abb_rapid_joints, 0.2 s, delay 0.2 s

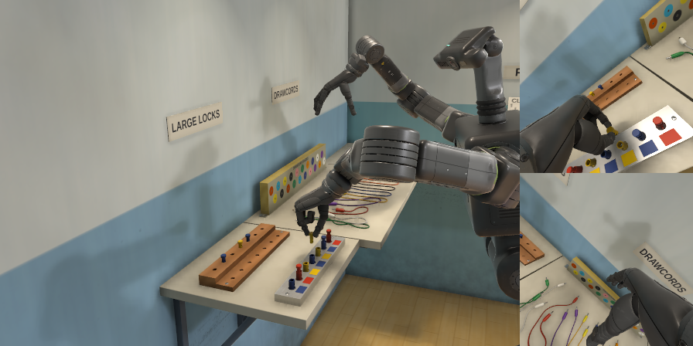R joints 118 60 -64 106 -96 102 -137, 479 -294 325, 0 0 -100, 100 0 0, 96, tips 15 -12 123, 21 106 124, 4 106 125, -13 107 122, -28 104 102. L joints 126 44 -120 127 57 -62 86, 483 136 80, 4 0 -100, -99 13 -4, 1, tips 15 -35 124, 17 -57 125, 7 -44 64, -9 -40 58, -21 -40 52. Torso joints 179. Base. Camera 266 1295 583, 28 -92 -28, -96 -28 -4
T_ROB_R: MoveAbsJ [117.9,59.8,-63.5,106.0,-96.5,102.0,-136.6], vmax, fine, tool0;
T_ROB_R: g_MoveTo 96.0;
T_ROB_R: Set_thumb [14.9,-12.1,123.1];
T_ROB_R: Set_index [21.1,105.7,124.2];
T_ROB_R: Set_middle [3.9,106.3,125.3];
T_ROB_R: Set_ring [-12.5,106.7,121.6];
T_ROB_R: Set_little [-28.2,104.4,102.2];
T_ROB_L: MoveAbsJ [125.9,44.1,-119.8,126.5,57.2,-61.5,86.0], vmax, fine, tool0;
T_ROB_L: g_MoveTo 0.6;
T_ROB_L: Set_thumb [15.2,-34.8,123.9];
T_ROB_L: Set_index [16.6,-57.4,125.4];
T_ROB_L: Set_middle [6.9,-43.5,64.5];
T_ROB_L: Set_ring [-9.4,-40.5,57.7];
T_ROB_L: Set_little [-21.2,-40.3,52.3];
Set_torso [178.6];
Set_base [0.0,0.0,0.0];

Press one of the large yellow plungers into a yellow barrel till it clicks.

T_ROB_R: MoveAbsJ [117.8,59.8,-63.6,106.0,-96.5,102.0,-136.6], vmax, fine, tool0;
T_ROB_R: Set_thumb [14.9,-12.0,123.1];
T_ROB_L: MoveAbsJ [126.0,46.5,-120.1,130.2,56.1,-62.9,86.9], vmax, fine, tool0;
T_ROB_L: g_MoveTo 0.0;
T_ROB_L: Set_thumb [16.2,-44.8,120.9];
T_ROB_L: Set_index [17.9,-47.3,122.0];
T_ROB_L: Set_middle [6.9,-44.9,62.6];
T_ROB_L: Set_ring [-10.4,-41.3,56.9];
T_ROB_L: Set_little [-21.4,-41.6,51.2];
Set_base [-0.1,0.0,0.0];
